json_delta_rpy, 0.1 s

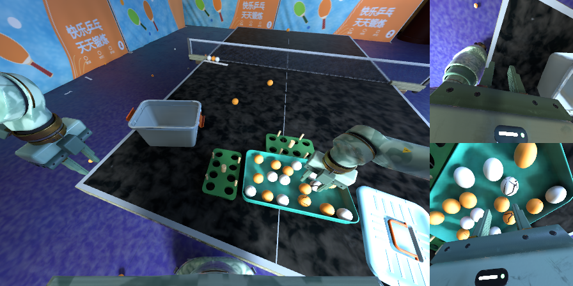R 385 -334 832, 1 0 -100, -66 -75 -1, 46. L 379 348 959, 0 0 -100, 97 -22 0, 30. Base. Head 0 50. Camera 172 0 1299, 64 0 -77, 0 -100 0

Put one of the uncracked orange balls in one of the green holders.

{"right": {"position": {"x": -0.7, "y": 0.1, "z": -9.4}}}
